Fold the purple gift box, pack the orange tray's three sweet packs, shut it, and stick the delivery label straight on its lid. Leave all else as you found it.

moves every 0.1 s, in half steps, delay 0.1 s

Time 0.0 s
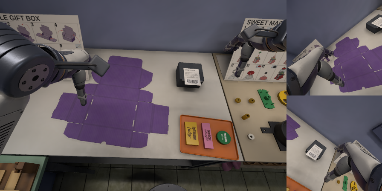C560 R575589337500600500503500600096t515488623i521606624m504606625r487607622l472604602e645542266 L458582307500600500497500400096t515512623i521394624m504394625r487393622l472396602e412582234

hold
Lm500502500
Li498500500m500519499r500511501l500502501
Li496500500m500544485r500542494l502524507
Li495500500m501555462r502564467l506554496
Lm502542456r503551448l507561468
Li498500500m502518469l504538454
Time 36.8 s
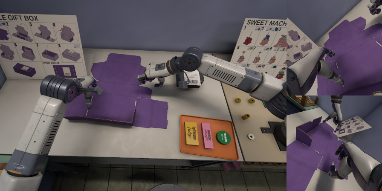C560 R506636341483599503403483515026t516519606i516575607m506544574r490540566l479539560e609592298 L443635328500600496495496400085t515504625i523405626m506402625r490459566l478461560e422604228

R500544500 L500542500i500510500m500512500
R500542502 L500546502i500510500m500512500
R500542500 L500542500t500497499i500510500m500512500e502510494
R500540500 L500538498t500491500i500504500m500505500
R500542498 L500534500t500489500i500505500m500505500
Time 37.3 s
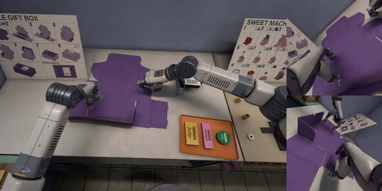C560 R506646341483599503403483515026t516519606i516575607m506544574r490540566l479539560e608597297 L443645327500600496495496400060t515495625i523421626m506420626r490459566l478461560e422607226

R500542500 L500534500t500491500m500504500
R500534500 L500530502t500500499i500503499m500503499
R500524500 L500528500t501488498i500509498m500509498r500500498l501500498
R500512500 L500524500t500497500i500502500m500502500r500501500l501500500
L500524498t501486498i500506499m500506499r500500499l500500499
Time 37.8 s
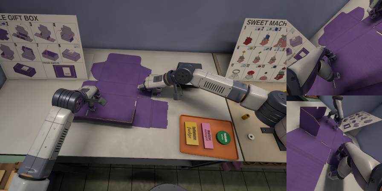C560 R506655341483599503403483515026t516519606i516575607m506544574r490540566l479539560e607602295 L443653327500600497495497400036t516480624i523429624m506429624r490460565l479461559e423610225

L500530498t499502501i500495501m500496501r500500501l500500501
L500538496i501494501m500495501
L498538496i501492502m500493502
L498540496t499507501i501491502
Lt499508501i501490502m501493502
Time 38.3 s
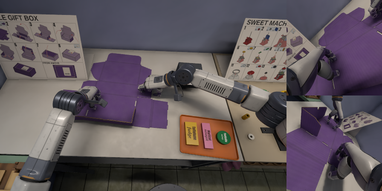C560 R506655340483598503403483515026t516519606i516575607m506544574r490540566l479539560e607602295 L443653328500600499495499400032t516476623i523431624m506428624r490460566l479461559e423611225

Lt499510501i501489502
Lt499510501i502487502m501492502
Lt499511501i502486502
Lt499512501i502485502m501491502
R496506508 Lt499513502i502484503m501491503
R496508512 Lt499513502i502483503
Li502482502m500492503
R496506508 Lt499508500i502481501
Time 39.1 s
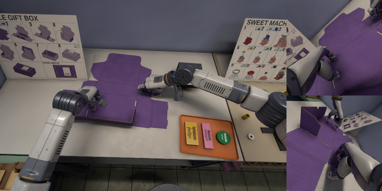C560 R506655341483598503403483515026t516519606i516575607m506544574r490540566l479539560e606602295 L443653327500600499495499400041t515483625i523430625m507425625r490460566l479461559e423611224

Lt499505500
Li503481501
Li502485501m500495502
R496516508498500498500 Lt501494499i500497500m500501500
R492528510498502494500 Lt501489498i500502499m500504499r500500497l500500498
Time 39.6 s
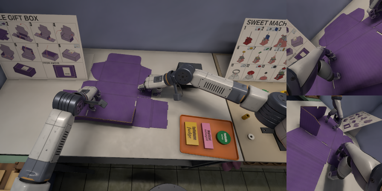C560 R506655341483598503403483515026t516519606i516575607m506544574r490540566l479539560e605602295 L443653327500600500495500400047t514487625i523427625m506425625r490460566l479461559e423611224

R486528509498502492500 Lt501483497i500505499m500507498l501500497
R480516507e478494505 Lt502479497i500506499m500508498
R480516505498500498500e482496503 Lr500500497l501499497
R482516505 Lt501491499i500503500m500501500
Rt500501500 Lt500500501i500501501m500497501r500500497l500500498
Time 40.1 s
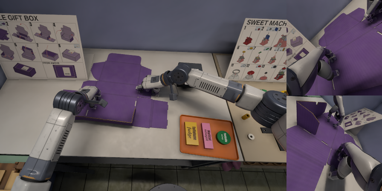C560 R504657342487599503402487517027t517517607i516575607m506544574r490540566l479539560e601601296 L443653328500600500495500400024t516470622i523430624m506433623r490460562l479460556e424611225

Lt499505502i500499502m500496502r500500497l500500498
R488516503 Lt499507502i501498502m500496502l500500498
Rt499503499 Lt499509501m500496501r499499499l500499499
Rt498504499 Lt500509501i501497501r499499501l500499501
R488514501500500504500 Lm500496501r499499502l500500502
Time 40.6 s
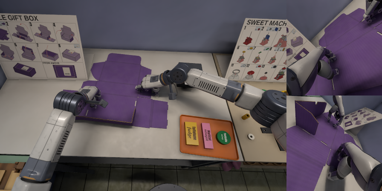C560 R504657342487599503402487517028t518516607i516575607m506544574r490540566l479539560e601601297 L443653328500600500495500400027t515471623i523429624m506430624r490460559l479460553e423611224

R486506501501500512500t498505499 Lt500506501i501497501r500500503l500501503
R486496503501498520500 Lr500500503
R488488503503498530500 Lt500506501l501501502
R488480501504500538500t499506498 Lr500500502
R490474500506500542500t500507497 Li501496501l500500501
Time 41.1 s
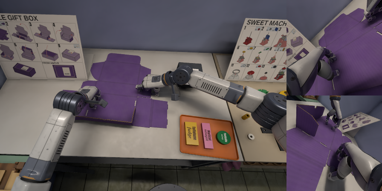C560 R503655343473596505405472516029t516516608i516575607m506544574r490540566l479539560e607607293 L443653328500600500495500400031t516475623i523429624m506429624r490459563l479461557e423611224

R486472501506500542500t500508497 Ll500500501
R484474501506498540500 Lr500500501l500500501
R480476501506498538500t501506498 Lt499506501
R476480501504500536500
R474484503503500530500t503503499 Lr500500501
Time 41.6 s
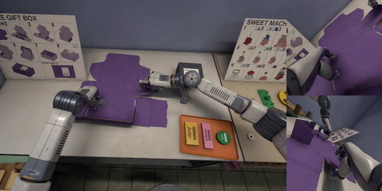C560 R502647343445583510418444513023t514521605i516575607m506544574r490540566l479539560e611617287 L442653328500600500495500400031t516475623i522429624m506429624r490459564l479461558e423611224

R472488505501500520500t503501500
R478494503500500506500t503498502
R508510498497500486500t503497502e519472517
R534532495495498470500t504496503e541452524
R538552498494500464500t503496502e531450525
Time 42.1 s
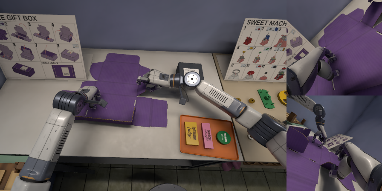C560 R499642343437577511424436513021t516523604i516575607m506544574r490540566l479539560e610620285 L442653328500600500495500400031t516475623i522429624m506429624r490459565l479461558e423611224

R524562501492500462500t499497501
R506554504492500460500
R492542506494500460500
R480530507494500460500
R472524507494500464500
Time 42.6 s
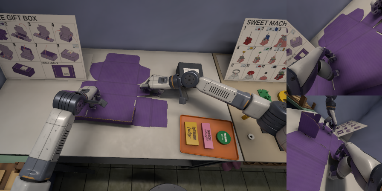C560 R505655342468595505407468516026t516518607i516575607m506544574r490540566l479539560e608606293 L442653328500600500495500400031t516475623i522429624m506429624r490459565l479461558e423611224

R464518508495500476500
R464506508498500492500
R470482509501500512500
R474460509503500522500
R468452509
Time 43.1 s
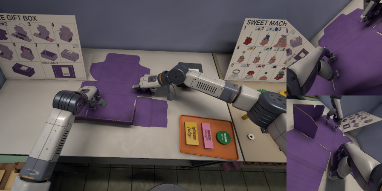C560 R498654343477597504404476516026t516519606i516575607m506544574r490540566l479539560e600604295 L442653328500600499495500400031t516475623i522429624m506429624r490459565l479461558e423611224

R458456508500500504500e474474511
R444464510500500498500
R437480511498500494500
R431496511498500492500
R431512513499500488500
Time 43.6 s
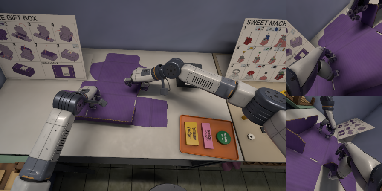C560 R488645344474597504405474516026t516518607i516575607m506544574r490540566l479539560e592599297 L442653328500600500495500400031t516475623i522429624m506429624r490459565l479461558e423611224

R437528513497500482500
R445538512497500478500
R458546510497500478500
R468546509499500482500
R480542507499502486500
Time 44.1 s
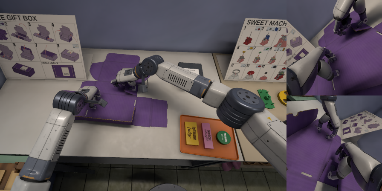C560 R475651346489599501402489516026t516518607i516575607m506544574r490540566l479539560e566595294 L442653328500600500495500400031t516475623i522429624m506429624r490459565l479461558e423611224

R488536505498500490500
R494524506498500494500t499501500
R498512504500500500500
R506492504502500508500t499500500
R516472503501500514500
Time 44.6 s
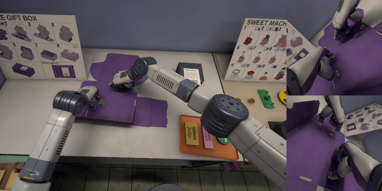C560 R472655346496600501401496517025t516519606i516575607m506544574r490540566l479539560e554594288 L442653328500600500495500400032t516475623i522428624m506428624r490459565l479461558e423611224

R534456501503500520500e616506543
R548452496503500524500e629506537
R554442496e611490529
R552430496498500504500t501500500e581468523
R555430486498498498500
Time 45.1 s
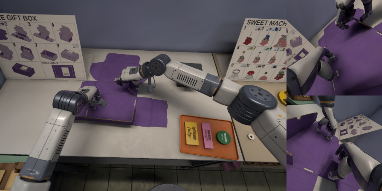C560 R482642345481598504403481516025t516519606i516575607m506544574r490540566l479539560e585593299 L442653328500600499495499400032t516476623i522429624m506429624r490459565l479461558e423611224

R569448471
R580462463498496498500
R584468461
R580480453
R578496445498496500500
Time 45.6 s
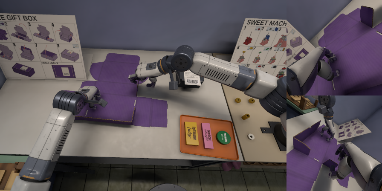C560 R501629336482598504403482515026t516519606i516575607m506544574r490540566l479539560e610588299 L442653328500600499495499400032t516476623i522429624m506429624r490459565l479461558e423611224

R573514439e589498478
R569530437496496498500
R561548438
R552562442498496500500
R538578458
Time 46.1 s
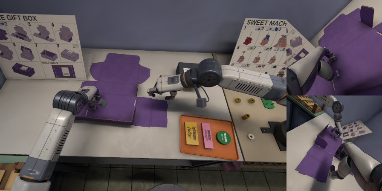C560 R517633321483598503402483513026t516519606i516575607m506544574r490540566l479539560e627588294 L442653328500600499495499400032t516476623i522429624m506429624r490459565l479461558e423611225

R523592477498496500500
R508586492e502528490
R500568500498496498500
R498540504
R498520504
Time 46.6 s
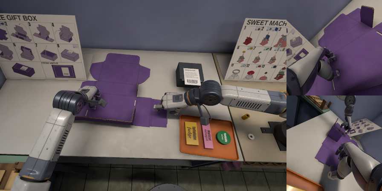C560 R523652314482598502402482510026t516519606i516575607m506544574r490540566l479539560e632596289 L442653328500600499495499400032t516476623i522429624m506429624r490459565l479461558e423611224

hold
hold
R496520510500498496500
R491534516500496494500
R483532513498498494500
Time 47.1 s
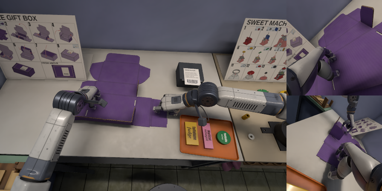C560 R523656315484599502402484508026t516519606i516575607m506544574r490540566l479539560e631597289 L442653328500600499495499400032t516476623i522429624m506429624r490459565l479461558e423611225

R478514509
R478514507
R480514505
R482516505t499501500
R484516503t498503499
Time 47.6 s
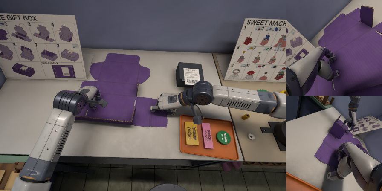C560 R521657316487599501401487508028t518516607i516575607m506544574r490540566l479539560e627598291 L443653328500600500495500400032t515476623i522429624m506428624r490459565l479461558e423611225

hold
Rt497505499
hold
R484512503500498506500t497506498
R484502503499498514500
R484492503501498526500t497507498
R484484503502498536500t497508497
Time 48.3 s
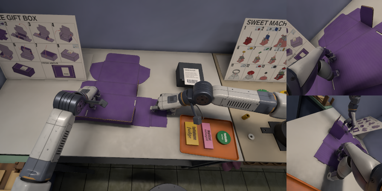C560 R520656316483598501402483508029t517515608i516575607m506544574r490540566l479539560e629599290 L442653328500600500495500400032t515475623i522429624m506428624r490459565l479461558e423611224

R484478503502500540500
R486474503502500542500t497508496
R484470505502500544500t497509496
R482470507504500542500
R476474507504500540500
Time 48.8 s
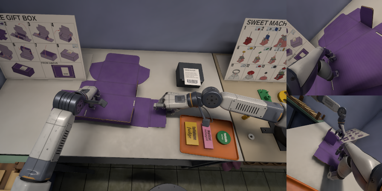C560 R520649316451587504413451507026t517519606i516575607m506544574r490540566l479539560e637610280 L442653328499600500495500400033t513476623i522429624m506428624r490459565l479461558e423611224

R472478509502500536500
R468484509501500528500t497503499
R468490511499500518500e478532491
R466492511t497498502
R464494510500498504500t497496503
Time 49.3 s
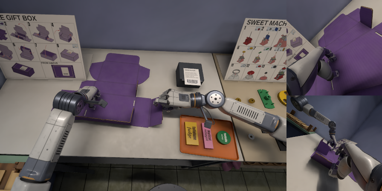C560 R515641316433574505426433506018t516526603i516575607m506544574r490540566l479539560e634618275 L442653328500600500495500400034t513476623i522428624m506427624r490459565l479461558e423611224

R490508508500498494500t497494504
R538532504497500478500t498492504
R558554500495500466500t498490504
R546566500496500462500t499492503
R520562501496498460500t502498500
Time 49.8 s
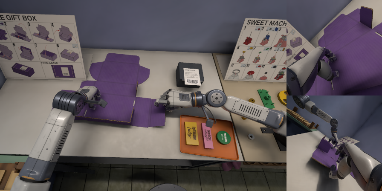C560 R521647316445583504417445506026t513518607i516575607m506544574r490540566l479539560e639609279 L442653328500600499495499400034t513477623i523429624m506428624r490459565l479461558e423611224

R504550504496500458500t503501499e478442545
R490536506496500460500e462444550
R478526507498500460500
R468522507497500466500
R462514508499500480500
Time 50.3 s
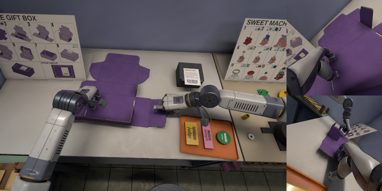C560 R521656316477597502403477507026t516518606i516575607m506544574r490540566l479539560e629597290 L442653328500600499495499400034t513477623i523429624m506428624r490459565l479461558e423611225

R470510507498500492500i500501500
R482510505
hold
hold
hold
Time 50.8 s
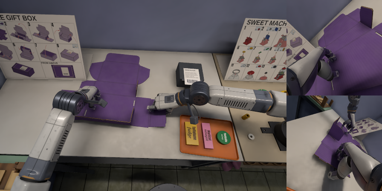C560 R517657317483599502402483508026t516519606i516576607m506544574r490540566l479539560e625597292 L442653328500600499495499400034t513477623i523429624m506428624r490459565l479461558e423611225

R490504504499500512500
R484500503501500524500
R480498505501500530500
R478496505501500532500
R468496509501500530500
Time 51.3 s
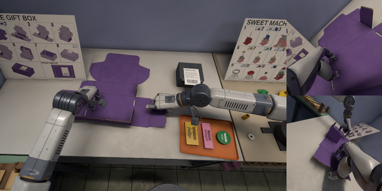C560 R513655317467594503406467507027t516518606i516576607m506544574r490540566l479539560e627602289 L442653328500600499495499400034t513477623i523429624m506428624r490459565l479461558e423611224

R460498508503500528500t500501500
R460496508501500524500
R462494506501500520500
R468484507499500512500
R478472505t500501500e494486510
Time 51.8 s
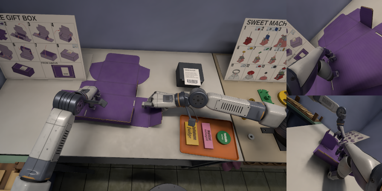C560 R505651318451587504413451507026t517518607i516576607m506544574r490540566l479539560e624610287 L442653328500600499495499400034t513477623i523429624m506428624r490459565l479461558e423611224

R478462507500500498500e489464522
R476460507498500494500e483454527
R468460507498500490500
R462462508499500488500
R456466508499500484500t499502500
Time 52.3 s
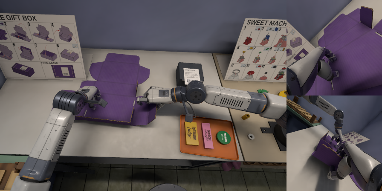C560 R500642318457590504410456507027t517518607i516576607m506544574r490540566l479539560e619599293 L442653328500600499495499400034t513477623i523429624m506428624r490459565l479461558e423611224

R454472508497500482500
R450478510499500482500
R450484510499500484500
R452488510499500486500
R462494508499500488500
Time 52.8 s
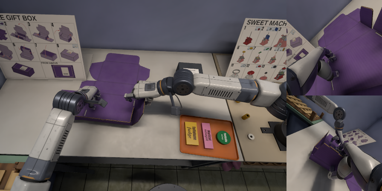C560 R489636319470595503405470507027t516518607i516576607m506544574r490540566l479539560e605590299 L442653328500600499495499400034t513477623i523429624m506428624r490459565l479461558e423611224

R504498504e500484504
R550500498500500504500e558496492
R580496495499500512500e595504482
R584486496499500514500
R574452497500500506500t500501499
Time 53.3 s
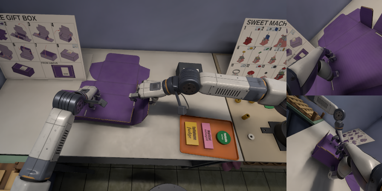C560 R501634318467594503406467507025t516519607i516576607m506544574r490540566l479539560e618589297 L442653328500600499495499400034t513477623i523429624m506428624r490459565l479461558e423611224

R558424502498500496500t500500499
R533426533495500488500t500499500
R511448569489500484500
R490470592487500481500
R476486593487500481500e417480527
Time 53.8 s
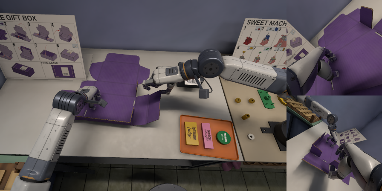C560 R509618328476597498403476509026t516519606i516576607m506544574r490540566l479539560e619582297 L442653328500600499495499400034t513477623i523429624m506428624r490459565l479461558e423611225

R459512582487500481500e401486524
R445536570489500482500e387492519
R435552559489500482500
R436554553491502484500
R444550544491502484500
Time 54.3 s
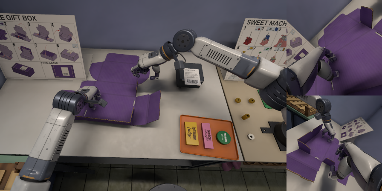C560 R497625344490599487401492511026t516519607i516576607m506544574r490540566l479539560e590581301 L442653328500600499495499400034t513477623i523429624m506428624r490459565l479461558e423611225

R459540532491502484500
R475524519495500488500
hold
hold
hold
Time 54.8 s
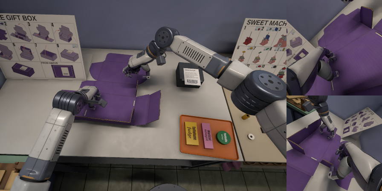C560 R492630347498598483401500511026t516519607i516576607m506544574r490540566l479539560e574581299 L442653328500600499495499400034t513477623i523429624m506428624r490459565l479461558e423611225

hold
Rt501499501i500501502m500500501
Rt501495508i500507510m499501511
Rt502486516i501518517m498513534
Rt501476515i505525514m499544547
Rt498475508i507518506m501558537
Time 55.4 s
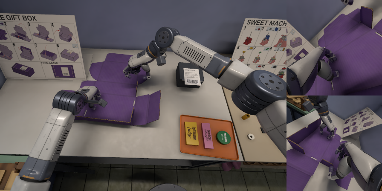C560 R492630347498599483401500511045t518509619i516590622m505548598r490540566l479539560e575581299 L442653328500600499495499400034t513477623i523429624m506428624r490459565l479461558e423611225

Rt500483501i506508501m502548516
Rt498493499i503504499m502525502
Rt499498499
Rm500503500
Rt499499500
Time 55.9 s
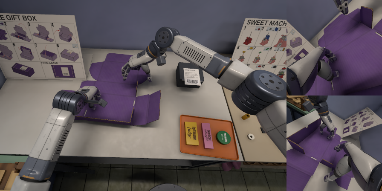C560 R492630347498599483401500511096t516489623i523605624m507605625r490540566l479539560e575581299 L442653328500600499495499400034t513477623i523429624m506428624r490459565l479461558e423611225

Rt499514502i500488501m500492500
R496510504498502500500t500518502i500484502m500488500
R496514504t500515501i500486501m500489500
Rt500509500i500489500m500488500
R496508506t500510500i500490500m500488500
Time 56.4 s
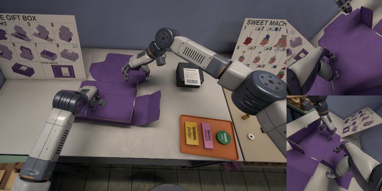C560 R492631347498598483401500512074t515504625i523591626m506595625r490540566l479539560e575581299 L442653328500600499495499400034t513477623i523429624m506428624r490459565l479461558e423611225

Rt500513500i500490500m500488500
Ri500489500m500488500
Rt500509500i500488500m500488500
Rt500509500i500492500m500488500
Rt500503500i500494500m500494500
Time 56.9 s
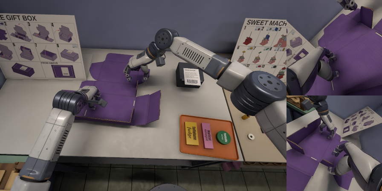C560 R492631347498598483401500512042t515518625i523574626m506576626r490540566l479539560e574582299 L442653328500600499495499400034t513477623i523429624m506428624r490459565l479461558e423611225

Rt500504500m500495500
R498514504t500504499i500496499m500498499r500500499
R498536504t500503500i500499500m500498500r499500500
R498554504
R498560506
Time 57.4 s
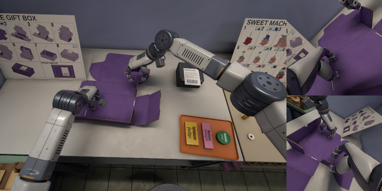C560 R492635347498598483401500512027t515526625i523568626m506568625r490540566l479539560e574585298 L442653328500600499495499400034t513477623i523429624m506428624r490459565l479461558e423611225

R498548506
R498530506
Rr501500500
hold
hold
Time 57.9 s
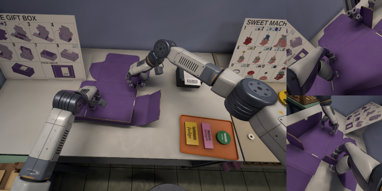C560 R492643347498598483401500512027t515526625i523568626m506568626r490540566l479539560e572588297 L442653328500600499495499400034t513477623i523429624m506428624r490459565l479461558e423611225

Rt500507500i500493500m500494500
hold
Rt500507500i500493500m500494500
Rt500506499i500493499m500494499
Rt500506500i500493500m500494500
Rt500505500i500494500m500495500
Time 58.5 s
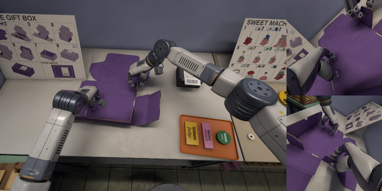C560 R492643347498598483401500512009t515535625i523558626m506559625r491540566l479539560e572588297 L442653328500600499495499400034t513477623i523429624m506428624r490459565l479461558e423611225

Rt500505500i500494500m500495500
Rt500506500i500495500m500494500
Rt500504499i500496499m500498499 L502530494
Rt502518493i498490496m499493496r500500498l500500498 L502508494
R500506504t504531484i496485492m499488492r500500497 L500492496m500497501l500500501
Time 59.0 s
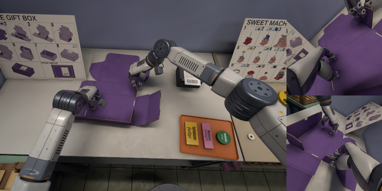C560 R492643347498598483401500512000t515538625i524553626m506554625r491540566l479539560e572588298 L442653328500600499495499400036t514478623i523428624m506427624r490459565l479461558e423611225

R508504502t505536480i495482491m499485491l501500497 L500492502t501502501r500500501
R516502499t504534481i495481491r500500497l501501497 L502492504i501499501
R522502497t504534481m498484491r500500497 L514496503i500499500
R524502497i496480490l500500498 L520500499
R524502497t506534482r499500497l500500498 L524502499
